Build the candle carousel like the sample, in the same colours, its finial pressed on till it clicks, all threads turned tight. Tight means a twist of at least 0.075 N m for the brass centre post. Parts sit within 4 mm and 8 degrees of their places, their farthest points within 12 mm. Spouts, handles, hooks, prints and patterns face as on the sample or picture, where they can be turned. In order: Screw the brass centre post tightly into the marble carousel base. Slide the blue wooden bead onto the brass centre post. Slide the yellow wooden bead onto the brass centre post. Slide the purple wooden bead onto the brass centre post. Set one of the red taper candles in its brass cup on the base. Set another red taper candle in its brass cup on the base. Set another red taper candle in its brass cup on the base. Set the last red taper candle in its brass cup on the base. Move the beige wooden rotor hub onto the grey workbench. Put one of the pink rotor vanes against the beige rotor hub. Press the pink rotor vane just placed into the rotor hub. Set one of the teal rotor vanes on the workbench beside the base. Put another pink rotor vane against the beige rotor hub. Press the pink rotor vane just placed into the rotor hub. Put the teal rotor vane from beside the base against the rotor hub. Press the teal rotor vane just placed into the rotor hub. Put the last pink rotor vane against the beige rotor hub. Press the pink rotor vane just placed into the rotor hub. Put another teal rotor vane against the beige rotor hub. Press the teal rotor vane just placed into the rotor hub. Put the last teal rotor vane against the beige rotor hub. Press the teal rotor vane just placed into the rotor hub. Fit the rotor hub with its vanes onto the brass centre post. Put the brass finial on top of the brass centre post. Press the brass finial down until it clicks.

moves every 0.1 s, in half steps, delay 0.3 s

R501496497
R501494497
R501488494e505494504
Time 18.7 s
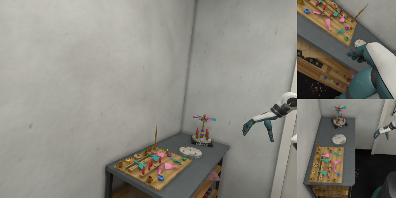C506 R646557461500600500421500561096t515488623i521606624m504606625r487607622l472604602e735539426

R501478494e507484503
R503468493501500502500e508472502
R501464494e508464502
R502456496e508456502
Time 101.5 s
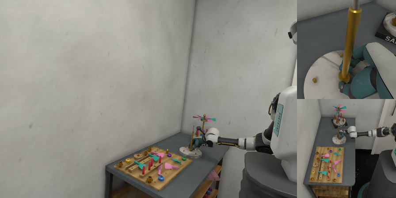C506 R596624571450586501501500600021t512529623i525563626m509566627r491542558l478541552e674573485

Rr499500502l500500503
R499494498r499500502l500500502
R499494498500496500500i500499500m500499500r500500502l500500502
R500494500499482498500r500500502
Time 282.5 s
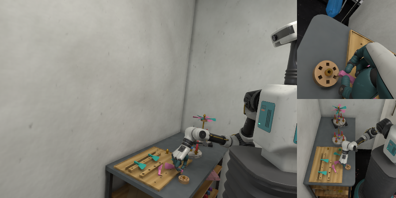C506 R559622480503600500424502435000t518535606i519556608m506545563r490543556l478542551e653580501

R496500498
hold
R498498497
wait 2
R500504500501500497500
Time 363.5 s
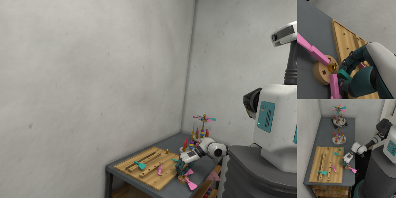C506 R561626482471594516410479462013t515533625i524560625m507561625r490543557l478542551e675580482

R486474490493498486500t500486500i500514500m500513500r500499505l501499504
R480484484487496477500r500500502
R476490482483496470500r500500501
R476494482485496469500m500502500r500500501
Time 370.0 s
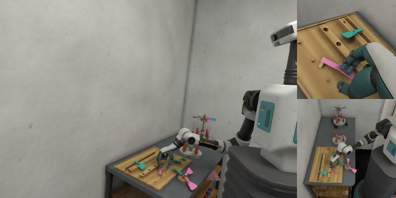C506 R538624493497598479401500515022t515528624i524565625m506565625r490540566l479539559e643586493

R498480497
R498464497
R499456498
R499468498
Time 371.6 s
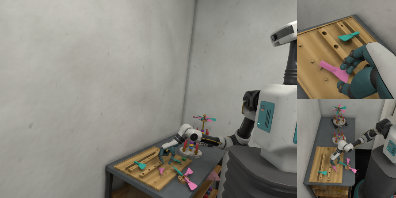C506 R540618493497598479401500515022t515528624i524565625m506565625r490540566l479539559e645583498

R482490476499494484500
R474492467497492478500
R468496461498490475500
R469500460498490475500
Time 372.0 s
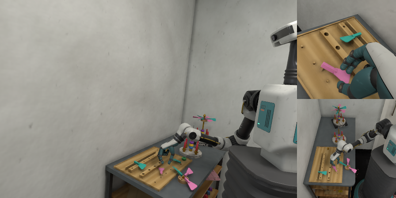C506 R539617492501598478401504513022t515528624i524565625m506565625r490540566l479539559e642584497

R478504469499492479500
R488504482498494487500
R496502493
R501500497
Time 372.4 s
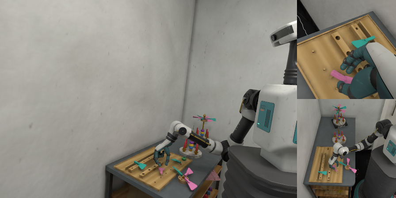C506 R533617484519595477403521506022t515528624i524565625m506565625r490540566l479539559e625589485

hold
hold
hold
hold
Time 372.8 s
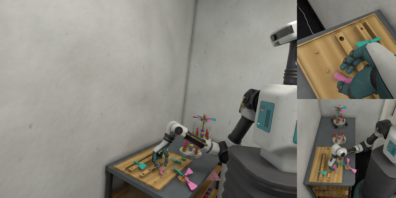C506 R532618483524594477403525504022t515528624i524565625m506565625r490540566l479539559e619590481

R501496497
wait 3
R501506497
R501518497
R502532499
R502536499t500503501i500498500m500498500
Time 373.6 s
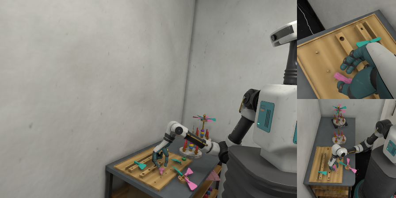C506 R532618483524594477403525504022t515528624i524565625m506565625r490540566l479539559e620590481

R501530497t500503499m500498499
R501520497t500502500i500498500m500498500
Rt500503499i500497499m500498499
Rt500498501i500499500m500501501
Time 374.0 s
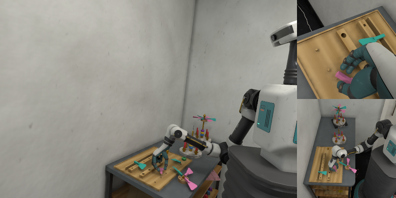C506 R532624483524594477403525504022t515528624i524565625m506565625r490540566l479539559e621591479

Rt500502500i500498500m500499500r500500499
Rt500502501i500497501m500496501r499500500
Rt500504500i500495500m500495500r499500500
Rt500504500i500495500m500495500r500500501
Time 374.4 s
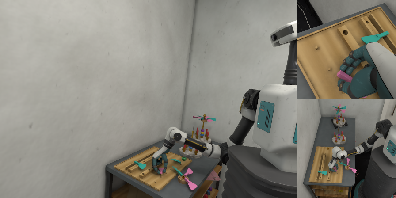C506 R532627483524594477403525504017t515531624i524562625m506563625r490540566l479539559e621591479

Rt500505500i500494500m500494500
Rt500502500i500494500m500495500
Ri500498499m500499499
Rt500507497i499498498m500499498r500500498l500500499
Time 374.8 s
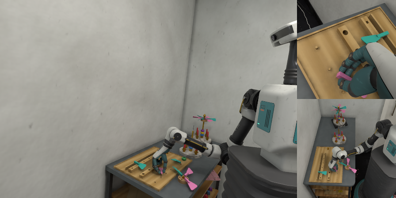C506 R532627483524594477403525504009t515534624i524557626m506558625r490540566l479539559e621591479

Rt501513496i499497498m500497498r500500497l500500497
Ri499496498
Ri499494498m499495498r500500497
Rr500500497l501501498
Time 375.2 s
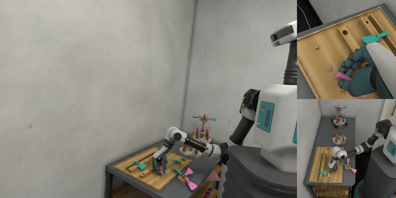C506 R532626483524594477403525504007t515535624i524556625m507557625r490540566l479539559e621591479

Rl501501498
Rr500500497l501501498
Rr500500497l500500498
R501494497
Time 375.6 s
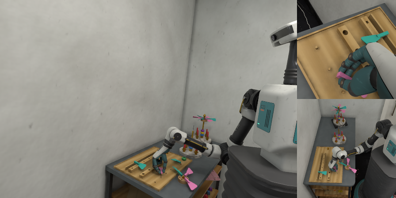C506 R532626483524594477403525504006t515536624i524556625m506557625r490540562l479540556e621591479

R501488497500496500500r500501497l500500498
R501482497501492502500
R505476497502486503500
R508474495503478505500r500501499l500501499
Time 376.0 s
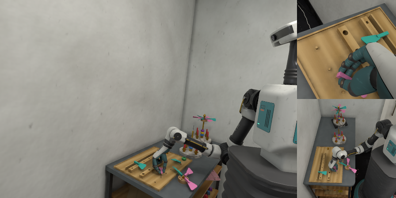C506 R533626483524594477403525504006t515535624i524556625m506557625r490540559l479540553e621591479

R512474492505470508500
R514474493505466511500
R518476491503464512500r499501499l500501499
R520478490503460512500
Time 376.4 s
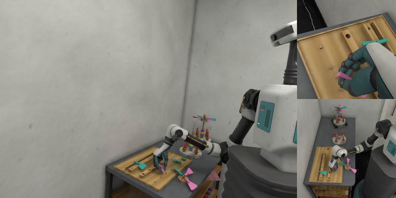C506 R534622482523596482403522492006t515535624i524556625m506557625r490541557l478541552e621590481

R522482490502460511500
R522484490500462512500
R525486491500462512500
R525488491500464512500
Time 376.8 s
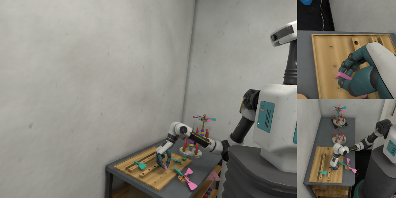C506 R537618481519598491407515466006t515535624i524556625m506557625r490542556l478542551e625589485

R527488490499462513500
R527490490499462513500
R527492490496462512500
R527494490496462512500
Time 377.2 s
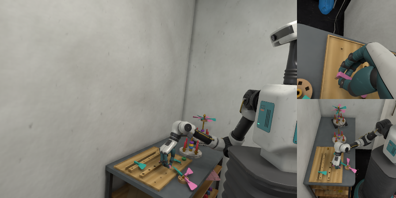C506 R542615480512599496419507442006t515535624i524556625m506557625r490542556l478542551e631586493

R525496491496462512500
R525496491495462510500
R528500491495462510500
R526502493493462512500
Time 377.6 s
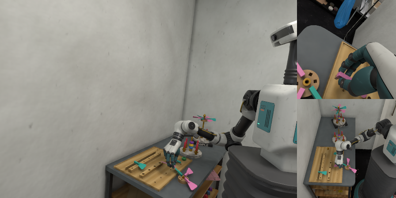C506 R548614478503600496438499421006t515535624i524556625m506557625r490542556l478542551e636581502

R523508492492464510500
R519512492491466508500
R517516494493470507500
R511518495494476506500
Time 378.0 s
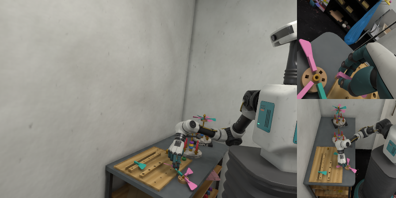C506 R553615477497600492463491408006t515535624i524556625m506557625r490542556l478542551e639575509

R507516496497486502500
R502512496498494501500
R501506497500498500500
R499502498
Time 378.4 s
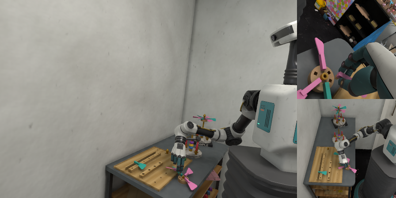C506 R556619476494599486482485403006t515535624i524556625m506557625r490542556l478542551e639575510

hold
hold
hold
R499502498501498497500
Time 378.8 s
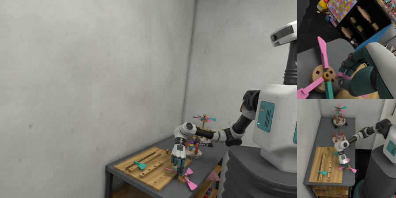C506 R556620475494599485484485403006t515535624i524556625m506557625r490542556l478542551e639576508

R499508498502496496500
R499510498502498496500
R499508498502498496500
hold
hold
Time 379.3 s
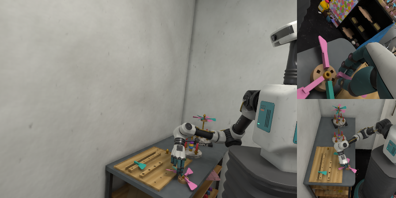C506 R556621476496599486485485402006t515535624i524556625m506557625r490542556l478542551e638578507

hold
R501498497
R501500497
R501504497
R499508498
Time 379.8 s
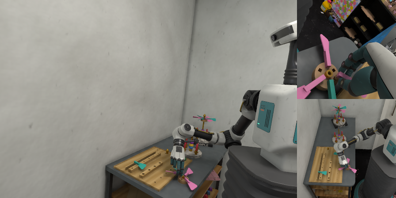C506 R556622476498599487486487402006t515535624i524556625m506557625r490542556l478542551e637579505

hold
hold
hold
R503504498501500509500
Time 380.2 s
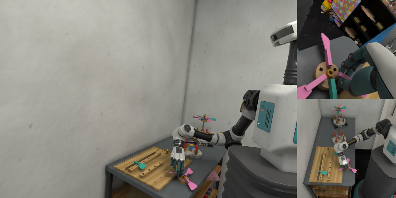C506 R556624476498599487486486402006t515536624i524556625m506557625r490542556l478542551e637579504

R505508497502500518500
R505506497
hold
R501502497501500502500
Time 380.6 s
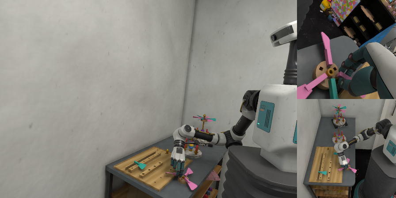C506 R556624476493599487486486402006t515536624i524556625m506557625r490542556l478542551e638579505

hold
hold
R501500497t503511496r500501500
R501498497500502500500
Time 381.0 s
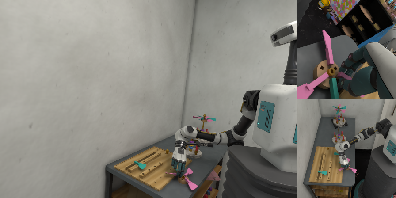C506 R557625475489599488487486402006t514536624i524556625m506557625r490542556l478542551e640578506

R499496498500508500500
R500496500500514500500
R501498502500524500500
R503498505500534500500
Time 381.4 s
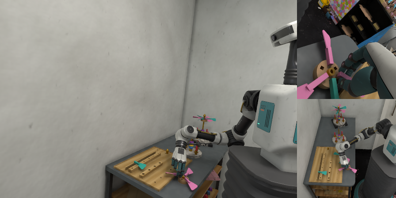C506 R557625475489599488486486402006t515536624i524556625m506557625r490543556l478542551e641578506

R503498508500538500500
R503498508501538502500
R503498505501538502500
R504498502500538500500
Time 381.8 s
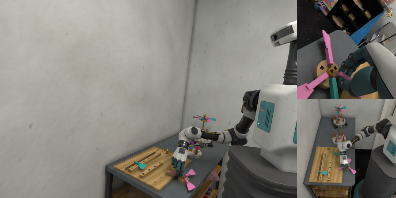C506 R557625477487599490467486407006t515536624i524556625m506557625r490543556l478542551e646575509

R504498502500538500500
R504498502500536500500
R505498504500536500500
R505498504502536499500
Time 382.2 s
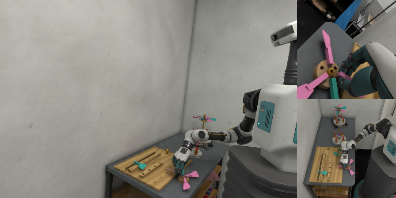C506 R558625478485599494442486419006t515536624i524556625m506557625r490543556l478542551e655571510

R504498502503530501500
R502498499501522502500
hold
R497498499
